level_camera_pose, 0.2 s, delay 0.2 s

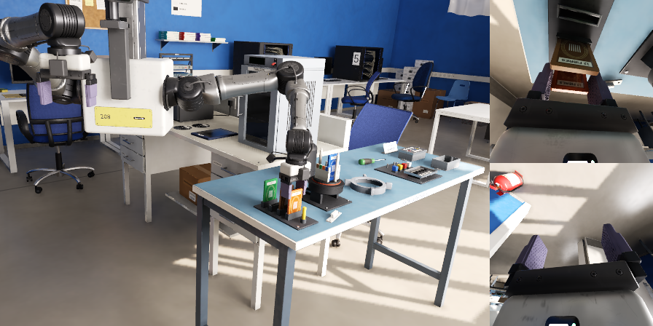R -404 157 932, 0 100 0, 100 0 -2, 94. L 184 481 1236, 0 100 0, 77 0 63, 58. Base. Camera 575, 1 30 95, 100 -5 0
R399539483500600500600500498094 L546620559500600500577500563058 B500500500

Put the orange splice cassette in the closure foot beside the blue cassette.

L546618559500600500577500563048
